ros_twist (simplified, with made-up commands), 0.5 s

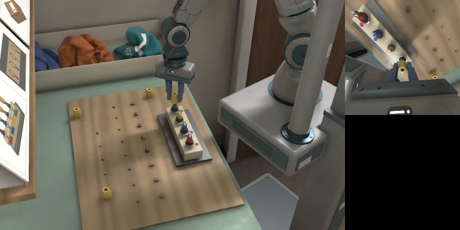R 274 305 112, -1 0 -100, 83 55 -1, 24. Base. Camera -544 916 867, 63 -46 -63, -59 -81 0

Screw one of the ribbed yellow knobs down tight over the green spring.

twist: {linear: {x: 0.001, y: 0.000, z: -0.001}, angular: {x: -0.03, y: -0.01, z: -2.10}}
gripper: {position: 0.018}
cmd_vel: {linear: {x: 0.000, y: 0.000}, angular: {z: 0.000}}
